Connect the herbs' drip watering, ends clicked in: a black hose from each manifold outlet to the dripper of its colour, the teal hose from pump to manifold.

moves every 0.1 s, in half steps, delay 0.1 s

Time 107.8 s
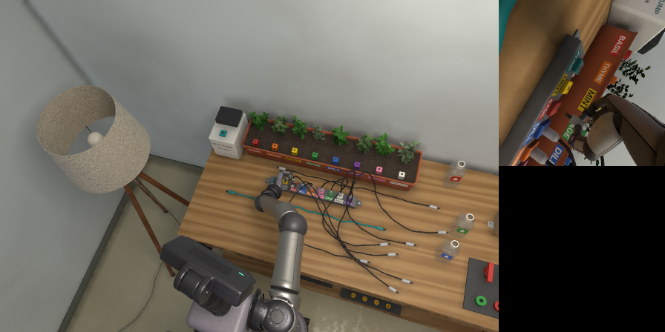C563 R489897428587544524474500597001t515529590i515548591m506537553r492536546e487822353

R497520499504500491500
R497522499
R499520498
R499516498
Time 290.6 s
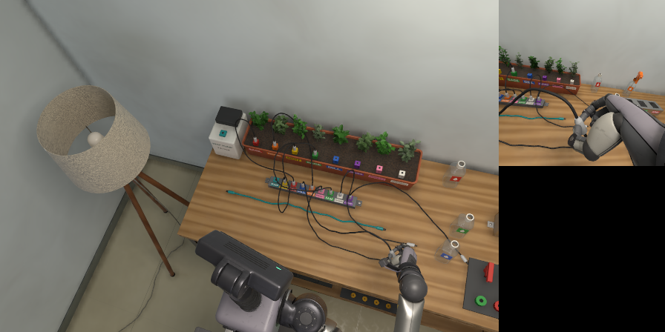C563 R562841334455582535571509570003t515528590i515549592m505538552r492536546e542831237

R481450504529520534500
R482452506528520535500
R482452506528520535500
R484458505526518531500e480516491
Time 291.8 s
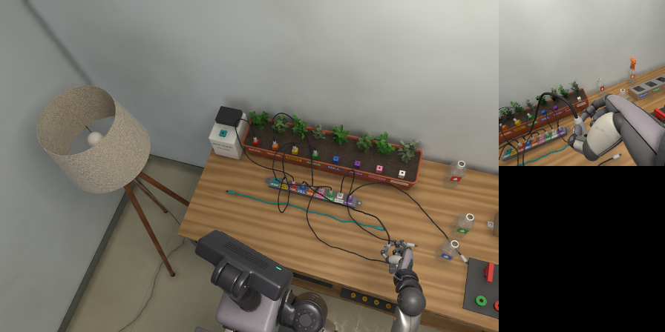C563 R557826336442549565580516558003t515528590i515549592m505538552r492536546e536837233

hold
hold
hold
hold
R468506509503500501500
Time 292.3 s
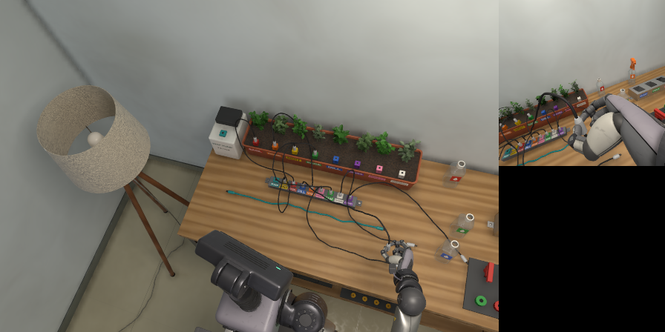C563 R557826336442549565580516558003t515528590i515549592m505538552r492536546e536837233

R441516521504500500500
R425526554507502500500
R427530585509502499500
R439532613510502501500
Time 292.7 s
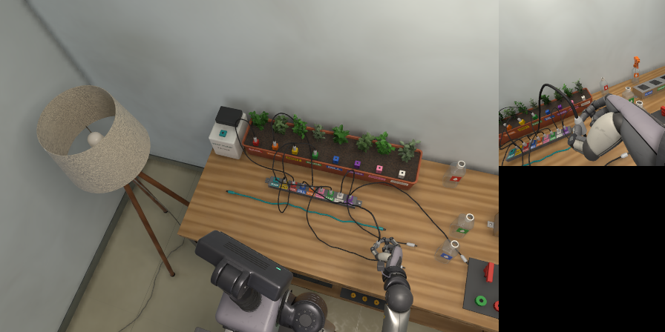C563 R548829341443548567580514558003t515528590i515549592m505538552r492536546e534838233

R447532627510502501500t500507497i502493495
R452534631512502500500t500508496i502491494
R457534630511502498500t500510496i502490494
R464538631511502498500t501511495i502489493
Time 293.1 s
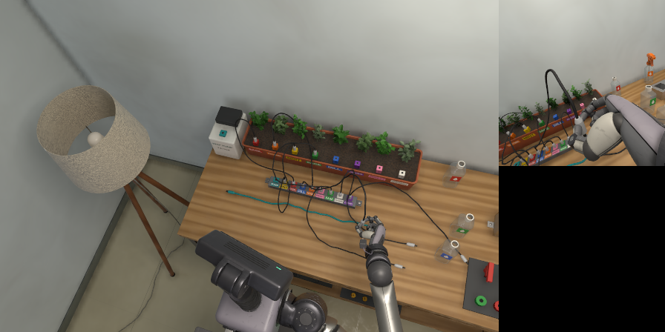C563 R540834361444543570581511558002t515528590i516548591m505538552r492536546e547831242

R472540633511502498500t501513494i502488492
R482546634512502500500t501514493i503486491
R491550633511502498500
R499554631511504498500t502514493i502485491
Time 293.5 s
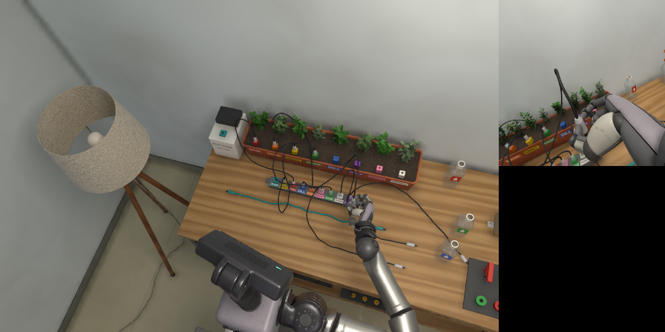C563 R536841383444539573581507558002t514529590i516548591m505538552r492536546e560823262

R504554628511504498500e519458649
R507558629512502500500
R509558629512502500500
R509560629510502501500
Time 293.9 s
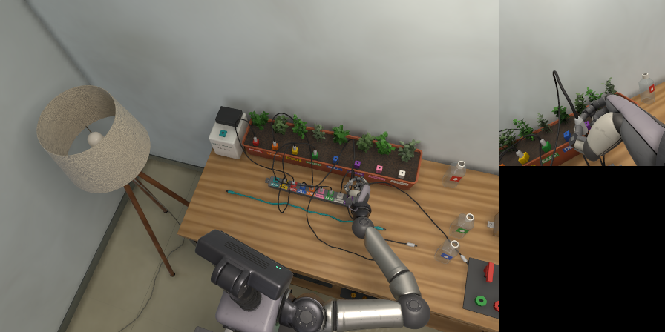C563 R537850404445535575581504558002t514529590i516548592m505538552r492536546e565815287

R510560627510504501500
R506562615509504499500
R504566600509504499500
R499570577
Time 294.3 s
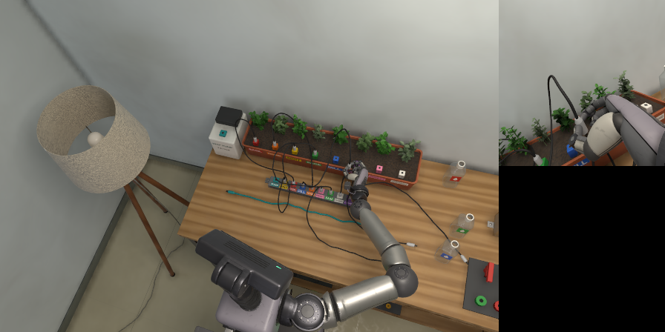C563 R539861424445532577582501558002t514529590i516548592m505538552r492536546e561820308

R497572558
R494568541
R491562528
R494542517t502510496i502489493
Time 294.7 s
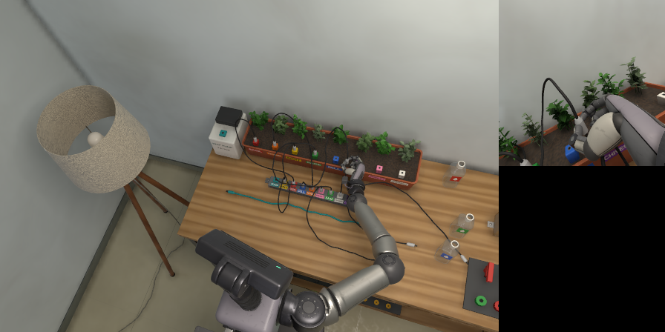C563 R538873434445530578582500557002t514529590i516548592m505538552r492536546e556830319

R496524509t501507497i501492496
hold
hold
hold
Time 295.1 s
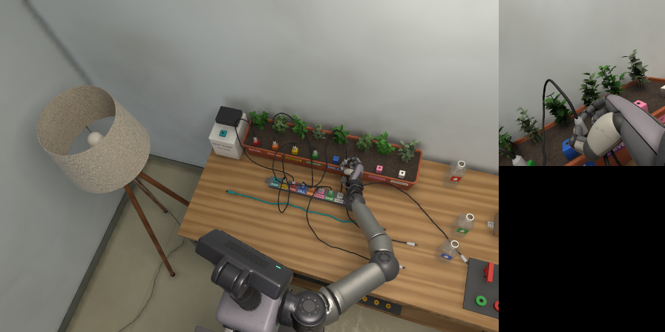C563 R538877436446530579582500557002t514528590i515548592m505538552r492536546e553835322

hold
hold
hold
R497496495
hold
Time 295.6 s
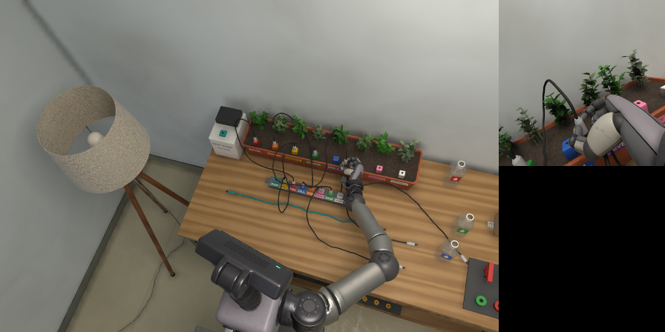C563 R538877436446530579582500557002t514528590i515548592m505538552r492536546e553835322

hold
hold
R497498499
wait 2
R485502514
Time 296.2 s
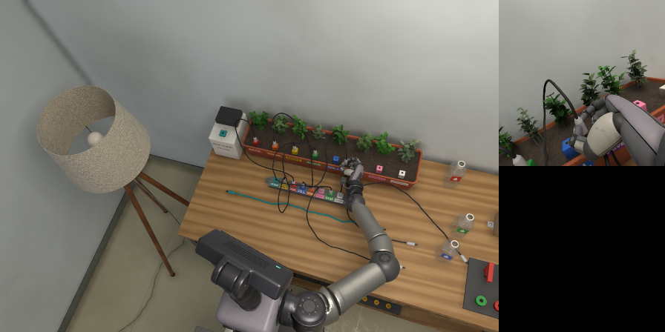C563 R538877436446530579582500557002t514528590i515548592m505538552r492536546e553834322

R472506531503500501500e478518525
R460510542e467526538
R459512545503500501500
R465514539503500501500
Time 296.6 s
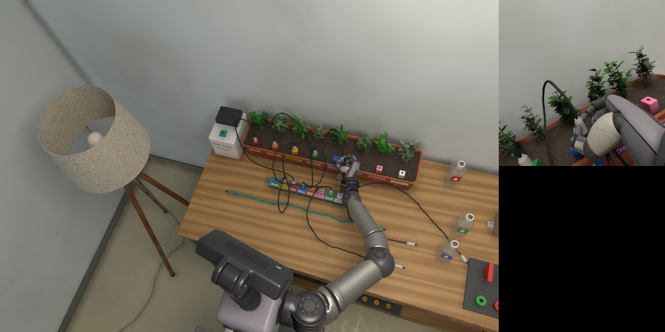C563 R534878441446529579582500557002t514528590i515548592m505538552r492536546e551837325

R473518530
R482520517
R491516508
R496512500
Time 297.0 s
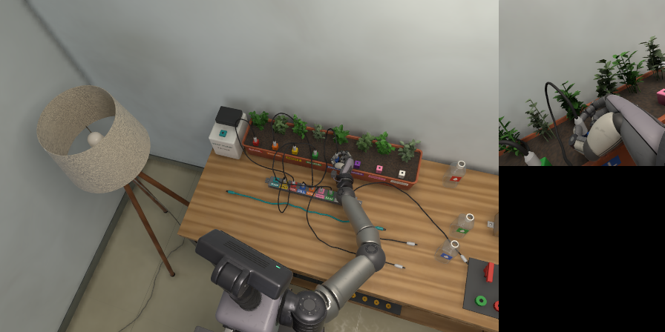C563 R530881445446528579582500557002t514528590i515548592m505538552r492536546e545840330

R497508499
R497510499t501508496
R497512499t501510496i502490495
R497510499t501512495i503489494
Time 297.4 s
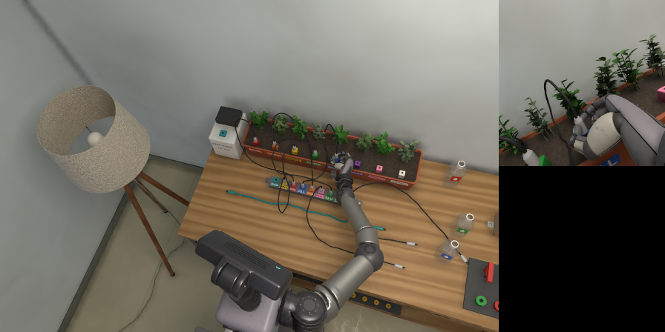C563 R530882446446528579582499557002t515528590i515548592m505538552r492536546e544842331

Rt501513494i503487492
R497508499500500500500t501514493i503486491
Rt501516492i504484490
hold
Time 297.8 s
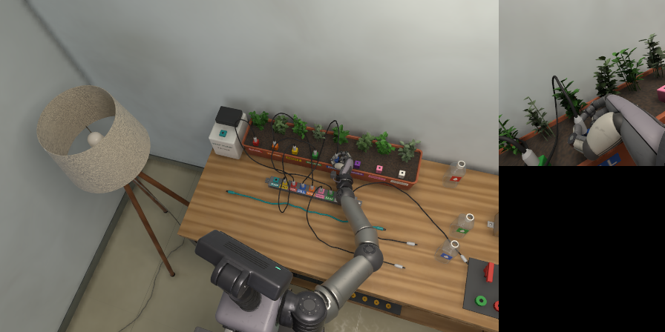C563 R530883446446528579582499557002t516529590i515548592m505538552r492536546e544842331

hold
R496508498
R495512496t502522486i505479484m500500501r500500501
R492516495t503526481i507475478
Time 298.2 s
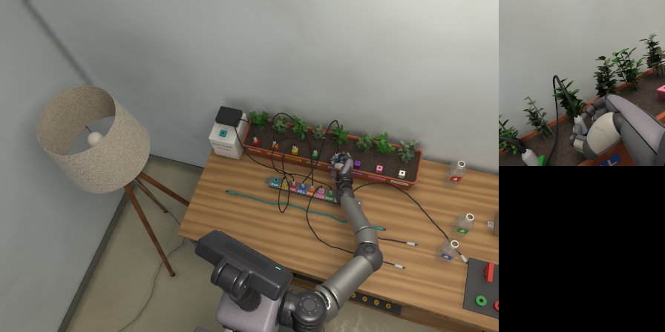C563 R530883446446528579582499557001t516529590i515548592m505538552r492536546e544842331

R492520495497500499500t503526480
R491524493i507475477
R491526493t503525481i507474477
R491530493
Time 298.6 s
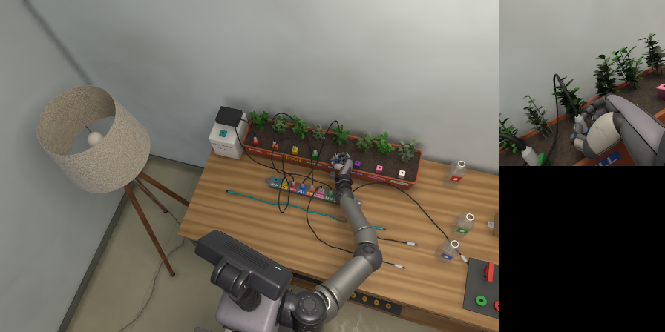C563 R529884446446528580583499556000t516531589i515549592m505538553r492536547e543843331

R491534493
R490536492
R489538493
R489540493
